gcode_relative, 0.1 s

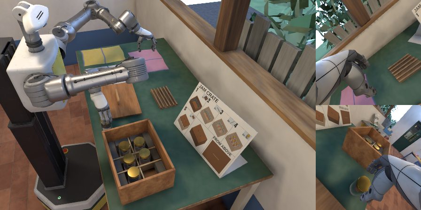R 310 -89 115, -1 -1 -100, 31 -95 0, 73, tips 11 6 134, 25 96 136, 6 96 135, -11 97 132. L 598 290 293, 0 0 -100, -100 -10 0, 69, tips 12 -8 134, 25 -94 136, 6 -94 135, -11 -94 131. Base. Camera 405 -1022 1046, 15 72 -68, 98 -19 2

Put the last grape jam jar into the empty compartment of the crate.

T1 G91 G1 X0.4 Y0.0 Z-7.9 A0.0 B0.0 C0.0 S73.8
T2 G91 G1 X0.0 Y0.0 Z0.0 A0.0 B0.0 C0.0 S69.3
